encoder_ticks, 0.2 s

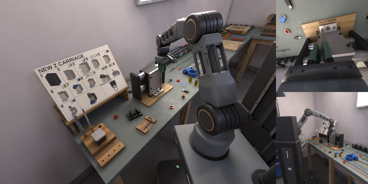R joints 78 29 89 0 62 -30, 161 -490 207, 0 0 -100, 75 67 0, 16. Torso joints 479. Base. Camera 337 301 637, 0 -80 -61, -100 6 -8
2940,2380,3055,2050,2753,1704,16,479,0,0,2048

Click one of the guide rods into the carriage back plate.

2938,2387,3053,2049,2750,1704,0,480,0,0,2048
